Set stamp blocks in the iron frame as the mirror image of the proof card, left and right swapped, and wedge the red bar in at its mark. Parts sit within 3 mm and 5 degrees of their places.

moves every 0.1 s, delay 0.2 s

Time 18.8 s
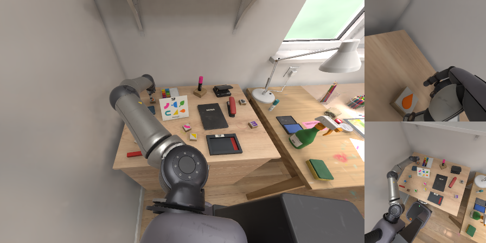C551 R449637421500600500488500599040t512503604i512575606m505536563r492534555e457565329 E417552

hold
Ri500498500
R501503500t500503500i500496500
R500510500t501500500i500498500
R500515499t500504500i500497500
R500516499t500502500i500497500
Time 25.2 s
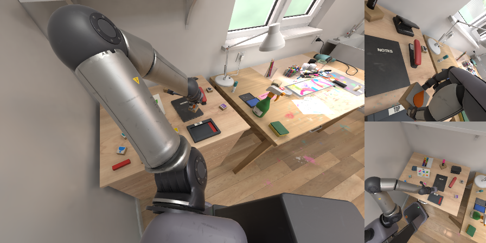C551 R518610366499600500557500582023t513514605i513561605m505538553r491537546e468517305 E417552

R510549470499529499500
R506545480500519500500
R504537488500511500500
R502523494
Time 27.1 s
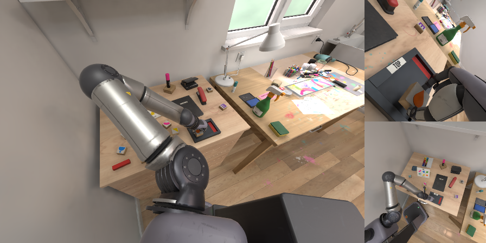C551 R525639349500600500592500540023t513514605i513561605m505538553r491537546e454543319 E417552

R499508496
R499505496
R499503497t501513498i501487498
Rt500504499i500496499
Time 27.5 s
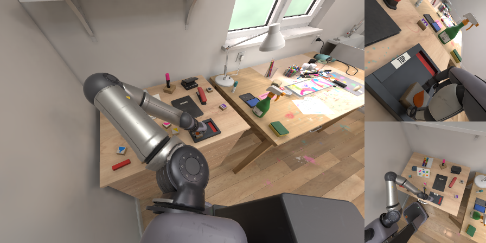C551 R525643348500600500592500540023t513514605i513561605m505538553r491537546e452549320 E417552

R499501499t500499500i500501500
Rt500498500i500502500
Rt500497500i500503500
Rt500496500i500503500
Rt500496500i500504500m500499504r500499504
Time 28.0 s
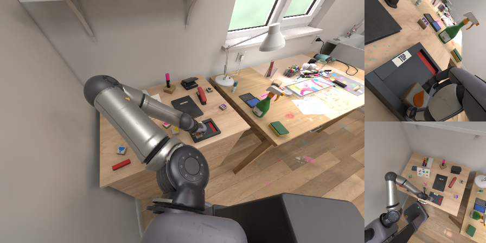C551 R525644348500600500592500539026t513512604i513564605m505538553r491537546e451550320 E417552

Rm500500505
R500498500t499497500i500502500m500500505r500499504
R498488505500496500500m500500505r500499504e500492495
R496476513501491500500t499500500m500499504r500499504
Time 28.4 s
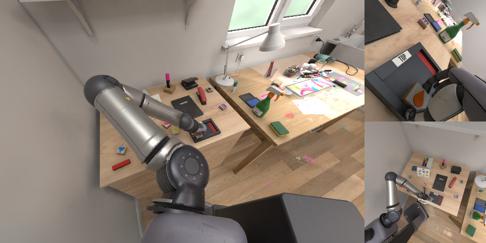C551 R525644348500600500592500540031t513509604i513568605m505537557r492536550e451550320 E417552

R490473526503479501500t500502500m500499503r500499504
R484477536504468503500t500497500i500505500
R479485539505460504500t500496500i500506500m500500501
R475490535505458504500
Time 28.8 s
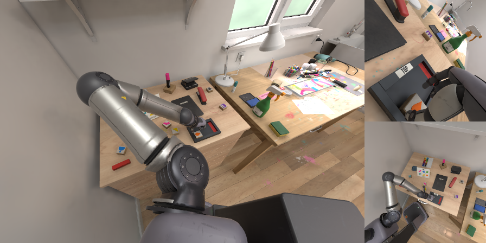C551 R522637354499600502585500553031t512509604i513568605m505536562r492534555e451547317 E417552

R472494524504457505500
R470497513504457505500e498524507
R467500501503456506500e501520508
R465502491502457506500e502516507
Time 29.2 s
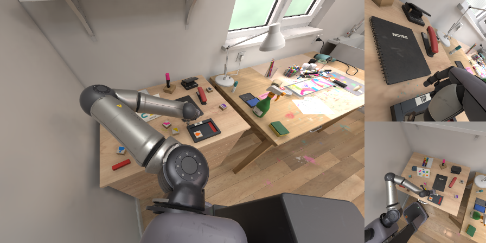C551 R513633365492600504548501588038t512505604i513574605m505536562r492534555e447555317 E417552

R464504481501459506500
R465505475500462506500
R470508474500469505500
R478509479500478504500
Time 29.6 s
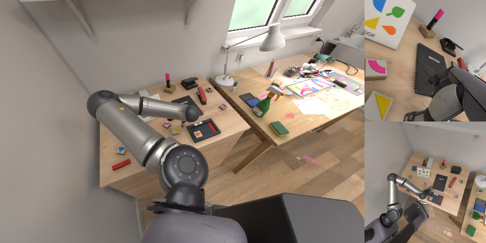C551 R501634362485599500499500600038t512505604i513574605m505536562r492534555e447561318 E417552

R487507486500488503500
hold
hold
R500500499
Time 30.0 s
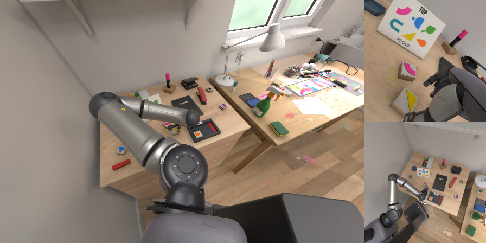C551 R494637355481598495473500596038t512505604i513574605m505536562r492534555e447563319 E417552

hold
R500501499t500501500i500499500
R497506499t500506500i500494500m500500499r500500499
R495512498499501499500t500504500i500497500m500501500r500499500
R495516498t500504500i500497500m500501500
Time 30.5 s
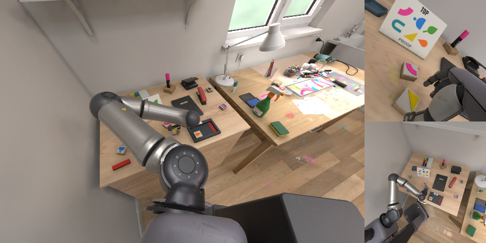C551 R493638355480598495473500596037t512505604i513573605m505536562r492534555e447563319 E417552

R497516498500501500500t501509500i501492500m500500498r500500498
R499513499t500504500i500495500m500499500r500501500
R500509500t500503500i500495500r500500501
R500505500t500503500i499495500
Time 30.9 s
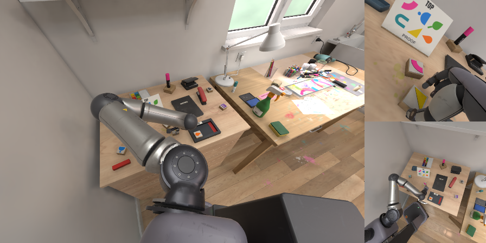C551 R492643355481598494474500597026t513513605i513566605m505537561r492534554e447565319 E417552

Rt500499500
Rt500505499i500495499r500500499
Rt501512498i502489498m500500498r500500498
Rt501519496i502485496m500500497r500500497
R501496499500499500500t501517497
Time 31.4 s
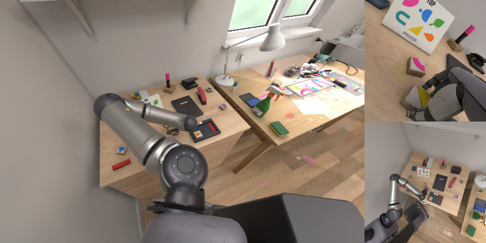C551 R492645355481598495474500597024t513513605i512563605m505536562r492533556e448566321 E417552

R504483499500492500500t501518496i502483496m500500497r500500498e499504500
R508469499500482500500r500500498e503505505
R513464499500469500500m500500497r500500498e511510515
R517468499500459500500e527502528
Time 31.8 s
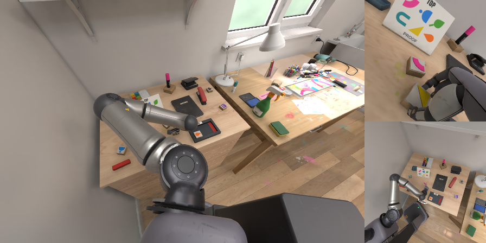C551 R492644355481598494472500596022t512515604i513562605m505536559r492533553e448566321 E417552

R520476499500453500500m500500497r500500498e537489534
R521481499500451501500e542476533
R522486498500451500500e542471527
R522489497500450500500m500501499r500501498e541470521
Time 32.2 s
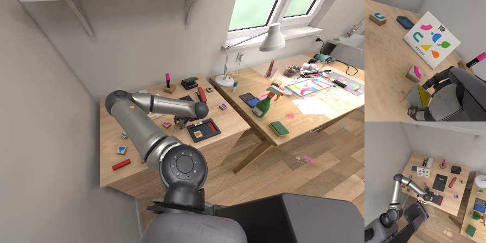C551 R498633355486598487434501575021t512515604i513562605m505536555r492534550e455566328 E417552

R521492497500450500500e538470515
R521494497500450500500e532477511
R521496497500450500500e522490508
R521497497500450500500m500501499r500501499
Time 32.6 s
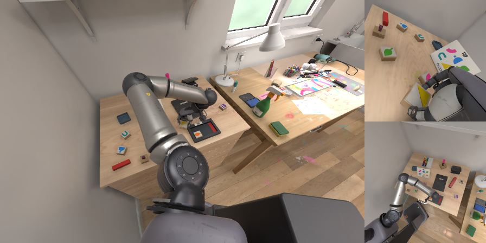C551 R505629354495598481403500524022t512515604i513562605m505537554r492534548e469556336 E417552

R520498497500450499500
R520499497500450499500
R520500497500450500500
R520501497500450500500
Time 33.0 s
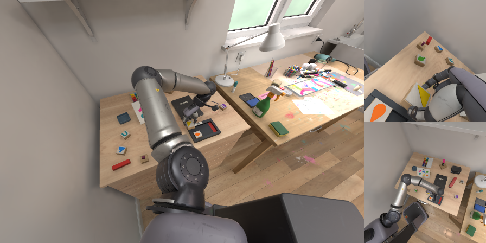C551 R513628354507598481407500464022t512515604i513562605m505538553r492535547e474554338 E417552

R521502497500451500500
R521503497500450500500
R521504496500450500500
R521506496500450500500
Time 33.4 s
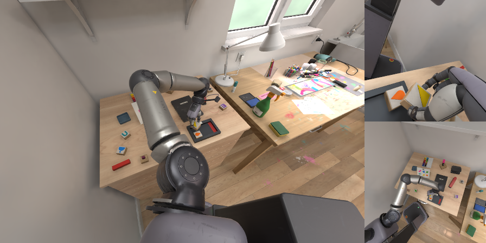C551 R521628353517598489444500417022t512515604i513562605m505538553r492535547e471557338 E417552

R520508496500452500500
R519511497500455500500
R516514497500462499500
R512516498500472499500
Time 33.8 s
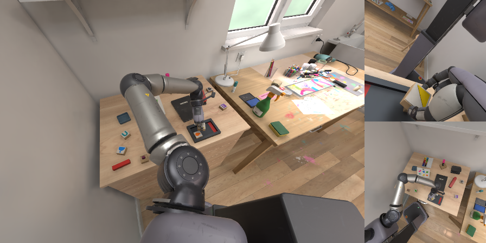C551 R529631353520598500501500400022t512515604i513562605m505538553r492535547e465558334 E417552

R507511498500483499500
hold
R501501499
hold
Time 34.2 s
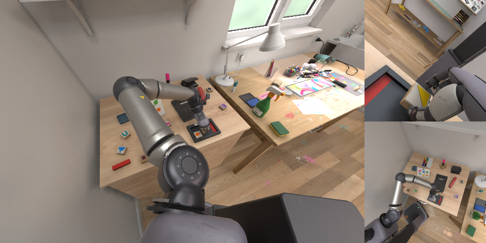C551 R533636352519598507538500407022t512515604i513562605m505538553r492535547e461559332 E417552

hold
R499506499500502500500
R499512499500503500500
R499515499
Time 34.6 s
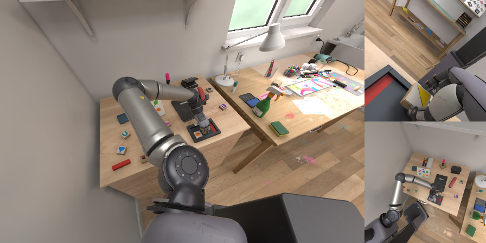C551 R534636352519598508540500408022t512515604i513562605m505538553r492535547e460559331 E417552

R500515499
R499511497
R499507496
R498504496
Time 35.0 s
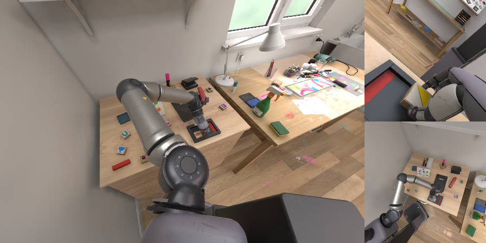C551 R533642352519598507537500407022t512515604i513562605m505538553r492535547e462561333 E417552

R499503497t502513498i501487498r500501500
R499502498t500504500i500495500r500501500
Rt500499500i500501500r500499500
Rt500498500i500502500r500499500
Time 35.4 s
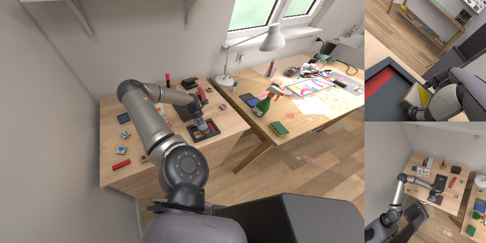C551 R533643351519598507537500407023t513515604i513563605m505538553r492536547e462562333 E417552

Rt500498500i500504500
Rt500497500i500505500
hold
Ri500505500
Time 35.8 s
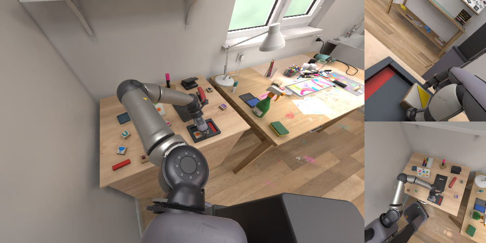C551 R533644351519598507537500407027t512512604i513564605m505538553r492535547e462562333 E417552

R499498499
R494485499500502501500
R485470499500504501500e490484489
R468463499500509502500i500499500m500499504r500499504e483480482
